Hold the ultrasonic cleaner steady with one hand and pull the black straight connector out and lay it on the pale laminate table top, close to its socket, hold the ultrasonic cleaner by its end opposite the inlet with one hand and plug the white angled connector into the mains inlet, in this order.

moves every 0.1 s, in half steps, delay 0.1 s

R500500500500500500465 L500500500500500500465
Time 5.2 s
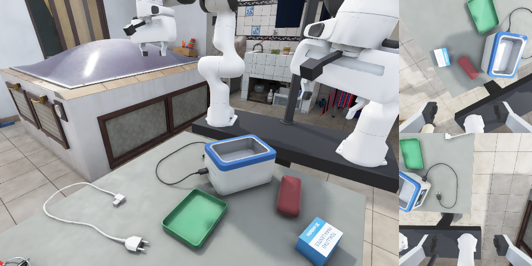C528 R460526447500599487419508558080e527472554 L567540350486599504452490587080e674476414

R500500500500516497500 L500500500502484499500
R500500500501542494500 L500500500506460498500
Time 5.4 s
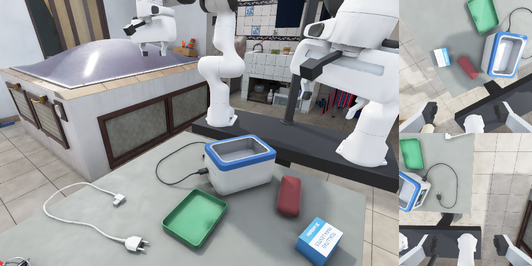C528 R460526447500599487419508559080e527472554 L567540350486599504451490587080e674476414

R500500500499568491500 L500500500509434499500
R500500500499588488500 L500500500512414496500
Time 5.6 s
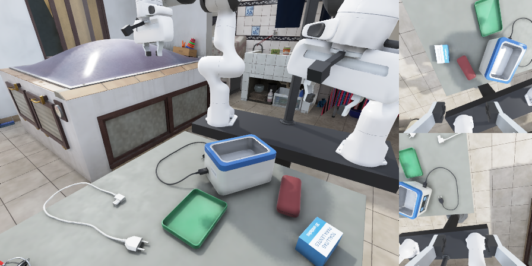C528 R460526447500599487433510574046e528472554 L567540350486599504435488575047e673475416

R498500501501598487500 L500500500514406495500
R500500497501600487500 L499500498512404496500
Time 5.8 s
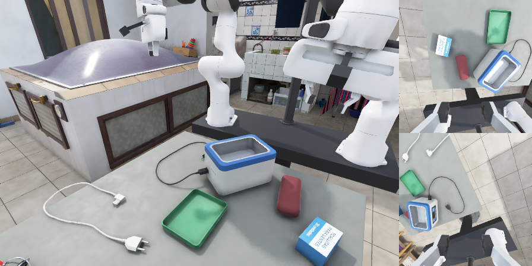C528 R460526448500599486464513593045e529472553 L567540350486599504413486547045e671475418

R502500499500600486500 L500500500512402496500
R500500503500600486500 L500498503512404496500
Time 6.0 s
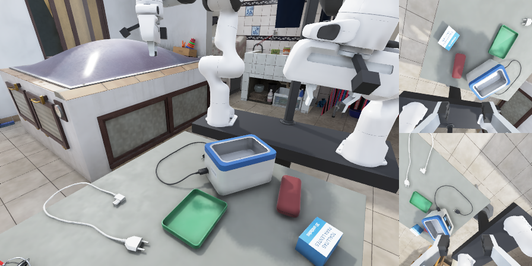C528 R460526447500599487503513599045e530472552 L567540350486599504402486511045e669474420

R500502500501598487500 L502500499515404497500
R502500499501598487500 L500500500515404497500
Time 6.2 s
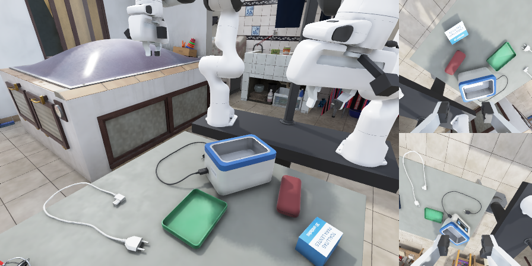C528 R460526447500599487541512590045e532471551 L567540350486599504404488474045e668474422

R500498500499600488500 L499500498512404496500
R500500500501600487500 L498500501512404496500
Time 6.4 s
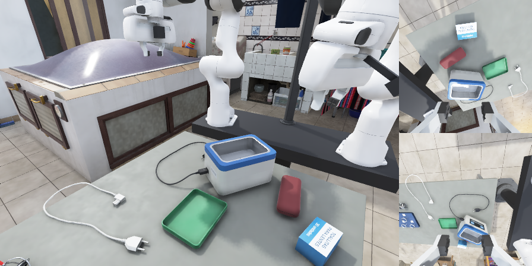C528 R460526447500599487573509568045e533471550 L567540350486599504421491440045e668474422

R500500500499588488500 L501500502514404495500
R499502498500570490500 L500502497514404495500
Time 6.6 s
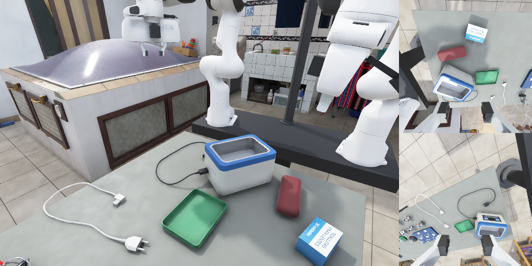C528 R460526447500599487593505536045e535471549 L567540350486599504449496414045e667474423

R504500495503550493500 L499500498514404495500
R510500483506528498500 L498498501512404496500
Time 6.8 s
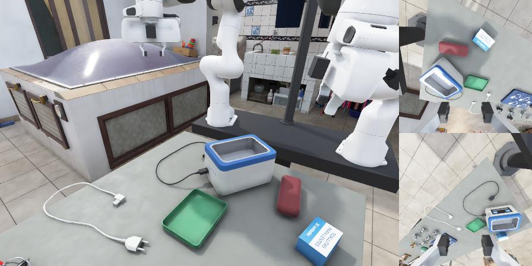C528 R460526447500599487599502512045e535471548 L567540350486599504484502401045e667474423

R517504469513520501500 L500500500512402496500
R523508457517524500500 L500500500515404497500
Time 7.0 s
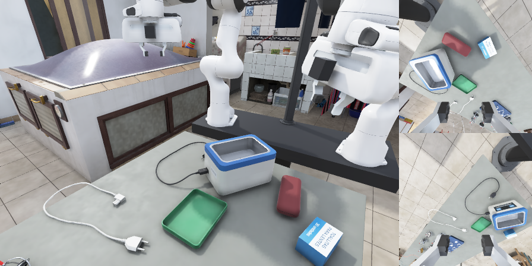C528 R461526446499599489600501505045e535471546 L567540350486599504512505401045e667474423

R526512450520528498500 L500502500515404497500
R528516449520528498500 L500500500514404495500
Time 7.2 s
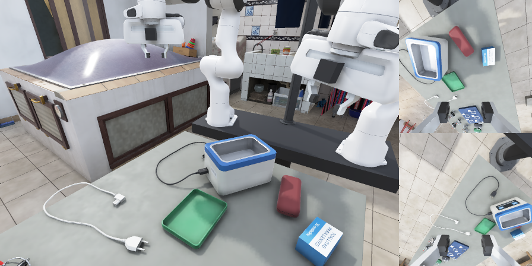C528 R464527440499600497600501492045e533471542 L567540350486599504556511418045e667474424

R528524449521528495500 L498500501512414496500
R529528448521528495500 L500500500510430498500
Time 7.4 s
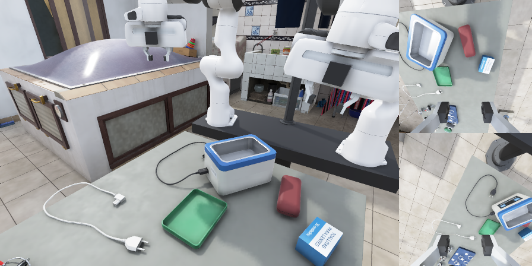C528 R467529434500600505598501481045e530471536 L567540350486599504581514444045e666474424

R529534448520530493500 L499502506508454497500
R528540449519530492500 L495502518508476494500
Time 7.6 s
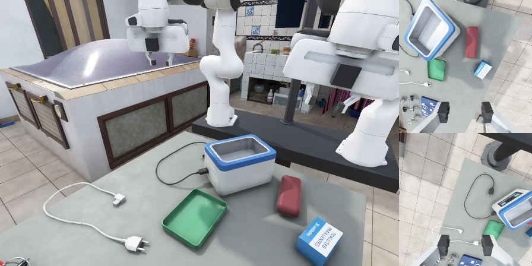C528 R470533428503599513595501470045e526471529 L567540350486599504593515466045e666474424

R528548449519530492500 L493504532513486494500
R529554448518528490500 L493508542517484493500
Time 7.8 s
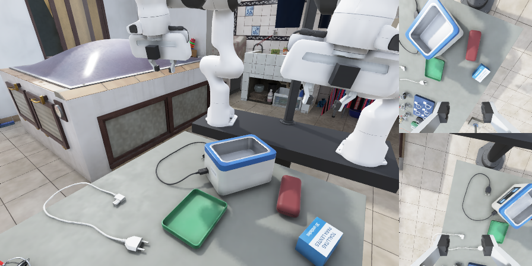C528 R473537423508598519591501459045e522473522 L567541353488599507595513473045e666474424

R532558448516528489500 L491512550520480491500e501504484
R528564449518530487500 L487520555523478491500e502504479
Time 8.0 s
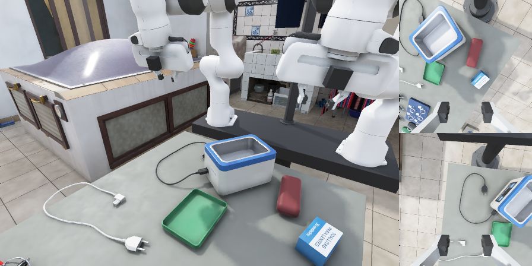C528 R477543417514596524586501449045e518475515 L566542358490599512597512481045e666474424

R527574447518530487500 L488528552524478493500
R531580449514530485500 L489534554524480493500
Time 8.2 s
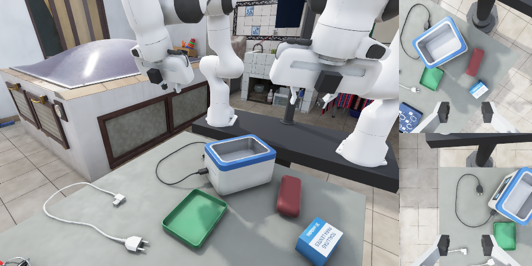C528 R480551411521593529579501439045e514479507 L564544364492598520599510491045e666475422

R529584451514528485500 L488542557523480494500
R526588450512528486500 L487552555524478496500
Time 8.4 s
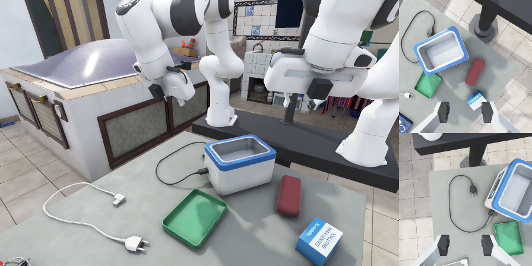C528 R482557407527591531573501432045e510484500 L563547368492596526600509498045e666475420

R527592452510526486500 L488558552525478497500
R527590454509526484500 L491566553523478498500
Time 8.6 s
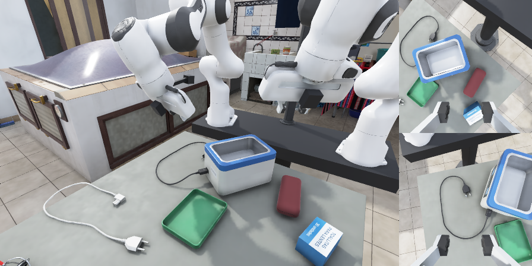C528 R486569400537587532564501423045e507489493 L562554376491593536599506509045e666475419

R525592458509526484500 L488572552522478500500
R520594459507524485500 L487576551523480501500
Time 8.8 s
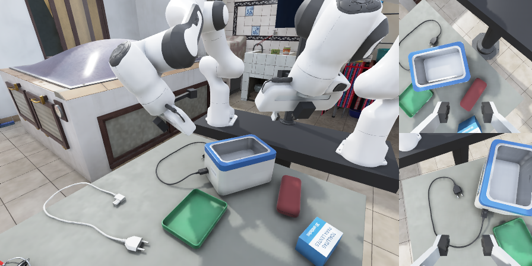C528 R489579396545583532556501417045e504495487 L561562382489590542598504518045e665476417

R520594459505522487500 L489578544521482502500
R521594461505522487500 L491578540518482502500
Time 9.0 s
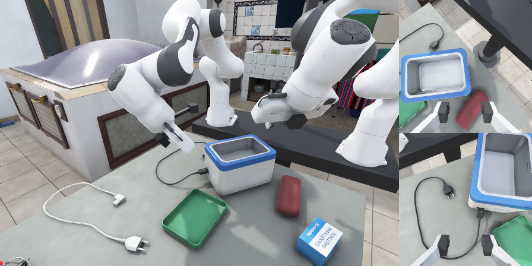C528 R492589391552580530549501413045e501502482 L559570387485586549597502526045e665478414

R517580469502520489500 L494566536514484502500e497518461
R513564474501514492500 L496552525511488502500
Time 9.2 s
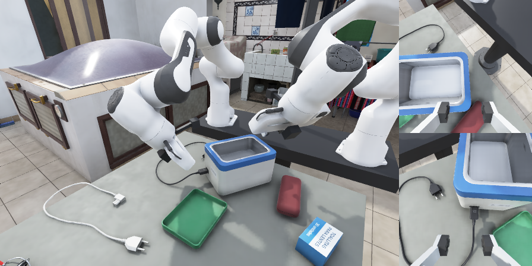C528 R494599387558576527541501409045e499509477 L558578392482582554595500532045e664479409

R509536484501510494500 L498532514
R503514493 L497514507501498502500
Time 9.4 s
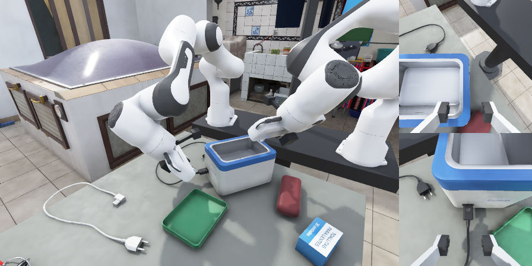C528 R495605385562575525537501407045e497515475 L558583394479580556593499536045e664481405

hold
L502498499
